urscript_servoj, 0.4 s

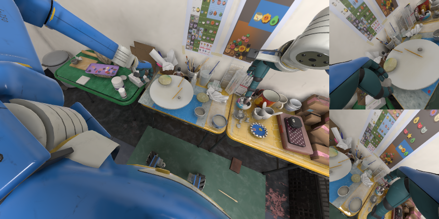R joints 72 60 -50 129 62 -97 78, 496 -110 366, 0 0 -100, 100 0 0, 96, tips 15 -12 123, 21 106 124, 4 106 125. L joints 110 79 -147 113 30 -12 88, 532 330 169, 0 0 -100, -97 26 0, 27, tips 15 -25 124, 21 -67 125, 4 -67 125. Torso joints 386. Base. Camera 108 27 664, 48 22 -85, 42 -91 0
servoj([1.2618, 1.0478, -0.8723, 2.2495, 1.0892, -1.6848, 1.3575]) # right
rq_move(0) # right
set_thumb([0.015, -0.012, 0.123]) # right
set_index([0.021, 0.106, 0.124]) # right
set_middle([0.004, 0.106, 0.125]) # right
servoj([1.9227, 1.3753, -2.5656, 1.9648, 0.5177, -0.2171, 1.5419]) # left
rq_move(183) # left
set_thumb([0.015, -0.025, 0.124]) # left
set_index([0.021, -0.067, 0.125]) # left
set_middle([0.004, -0.067, 0.125]) # left
set_torso([0.386])
set_base([0.000, 0.000, 0.0000])

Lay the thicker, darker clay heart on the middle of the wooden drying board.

servoj([1.2635, 1.0462, -0.8728, 2.2501, 1.0892, -1.6872, 1.3589]) # right
servoj([1.9209, 1.3779, -2.5642, 1.9654, 0.5156, -0.2168, 1.5417]) # left
rq_move(192) # left
set_thumb([0.015, -0.028, 0.125]) # left
set_index([0.021, -0.065, 0.125]) # left
set_middle([0.004, -0.066, 0.125]) # left
set_base([0.009, 0.100, 0.0011])
